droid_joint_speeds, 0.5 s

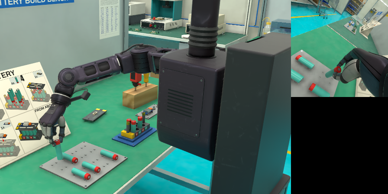R joints 85 12 -100 74 120 -53 -44, 471 108 96, -14 -2 -99, -11 99 0, 7, tips 12 26 104, 13 53 105, 5 36 59, -8 34 53, -18 33 48. Torso joints 646. Base. Camera -317 674 605, 58 -74 -35, -78 -62 3

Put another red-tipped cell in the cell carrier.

[0.07, 0.44, -0.03, 0.34, 0.00, 0.00, 0.15, 1.00, 0.001, 0.008, -0.001, 0.001, -0.008, -0.001, 0.000, 0.000, -0.010, 0.000, -0.001, -0.006, 0.001, 0.002, -0.007, 0.009, 0.000, 0.000, 0.000]
